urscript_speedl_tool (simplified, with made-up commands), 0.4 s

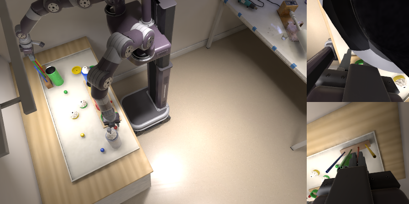R -804 1083 905, -20 98 -6, -30 0 95, 7. L -247 1237 490, 0 100 1, -98 1 -21, 39. Base. Camera 2101, 0 88 47, 100 0 0

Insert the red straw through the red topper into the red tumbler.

right: speedl(in_tool([0.019, -0.001, -0.127, 0.00, 0.02, 0.00]), a=5)
right: rq_move(243)
left: speedl(in_tool([0.000, 0.000, 0.000, 0.00, 0.00, 0.00]), a=5)
left: rq_move(149)
set_base([0.000, 0.000, 0.000])
